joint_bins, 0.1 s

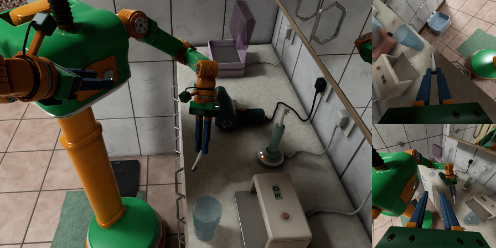R joints 147 55 -121 96 -7 82 -58, 275 -70 432, -23 79 -57, 97 19 -12, 30. L joints 11 48 -14 120 -114 76 -56, 374 140 116, 35 -48 -81, -93 -10 -34, 13. Torso joints 890. Camera 718 -309 779, -47 53 -71, 75 66 -1

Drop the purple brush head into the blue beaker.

128 128 128 128 128 128 128 97 147 122 117 124 126 138 123 1 128
